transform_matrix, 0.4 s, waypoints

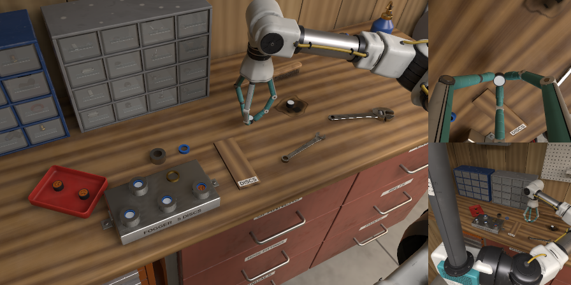R 607 -213 56, 0 0 -100, -100 -9 0, 19, tips 0 -17 199, 14 8 199, -13 8 199. Camera 64 313 725, 56 -42 -72, -57 -82 4
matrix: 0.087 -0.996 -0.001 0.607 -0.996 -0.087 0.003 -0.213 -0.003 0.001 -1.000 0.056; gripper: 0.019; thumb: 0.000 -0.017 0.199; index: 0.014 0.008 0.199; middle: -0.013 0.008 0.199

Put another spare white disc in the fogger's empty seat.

matrix: 0.146 -0.989 -0.001 0.591 -0.989 -0.146 0.005 -0.126 -0.005 0.000 -1.000 0.089; gripper: 0.004; thumb: 0.000 -0.010 0.197; index: 0.004 0.003 0.196; middle: -0.002 0.002 0.196
